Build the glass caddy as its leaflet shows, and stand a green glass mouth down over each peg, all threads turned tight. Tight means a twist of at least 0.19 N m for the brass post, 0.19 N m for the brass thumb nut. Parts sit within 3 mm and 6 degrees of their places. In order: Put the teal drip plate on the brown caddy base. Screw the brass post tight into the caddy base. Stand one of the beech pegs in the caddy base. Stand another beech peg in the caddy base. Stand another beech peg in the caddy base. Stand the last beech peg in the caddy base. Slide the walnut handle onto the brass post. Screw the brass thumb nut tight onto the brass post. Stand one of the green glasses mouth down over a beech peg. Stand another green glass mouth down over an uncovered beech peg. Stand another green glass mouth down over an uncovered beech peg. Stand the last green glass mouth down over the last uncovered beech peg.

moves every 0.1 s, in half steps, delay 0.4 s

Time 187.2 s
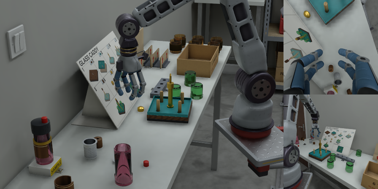C524 R483675645500600500568500427040t518472646i518528647m482528647r482472646e571576663

R433550440498496502500
R443558450500496500500
R458564466500496500500
R475560478
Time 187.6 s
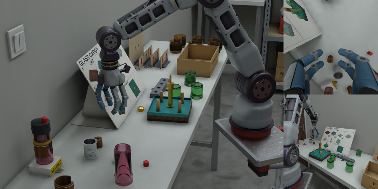C524 R467682631500600501571500429040t518472646i518528647m482528647r482472646e554584655

R490550490
R498532498
R500514502
hold
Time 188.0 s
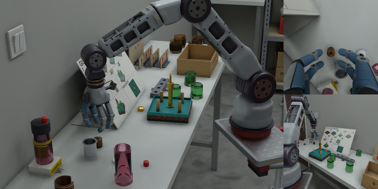C524 R456695622501600501573500431040t518472646i518528647m482528647r482472646e540594648

hold
hold
R502516500
R502532500
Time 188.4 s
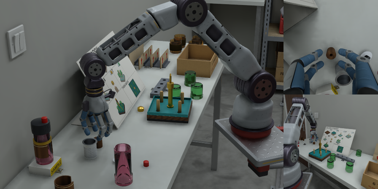C524 R455701621500600500573500431040t518472646i518528647m482528647r482472646e537597647

R502540498
R500534500
R500520500
hold
R500500500
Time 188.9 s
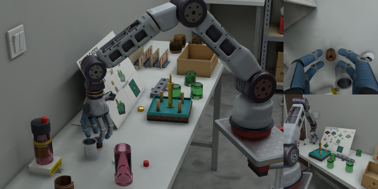C524 R455704621500600500573500431040t518472646i518528647m482528647r482472646e536598647

hold
Rt500501500i500498500m500498500r500501500
Rt500505500i500495500m500495500r500504500
Ri500495500m500495500
